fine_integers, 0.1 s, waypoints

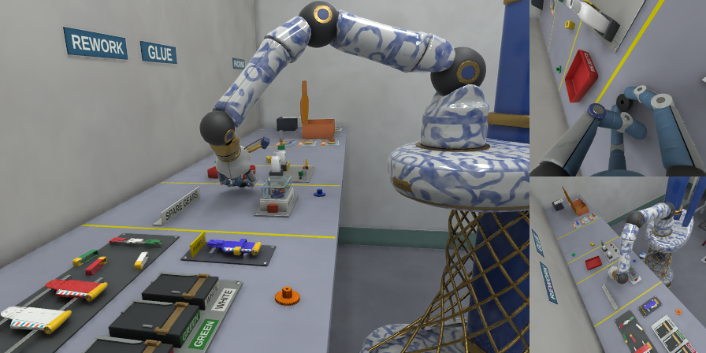R 522 -247 33, -35 -68 -64, 30 57 -77, 30, tips 0 29 103, 17 10 148, -19 9 148. Base. Camera 746 699 282, -28 -93 -25, -95 30 -4
52166,-24688,3290,-6388,-26044,12200,3021,0,2859,10262,1701,1013,14769,-1884,914,14765,0,0,0

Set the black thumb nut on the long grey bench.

51995,-24737,2306,-6286,-25637,12826,1636,0,2857,10258,671,925,14386,-909,745,14434,51,35,-1
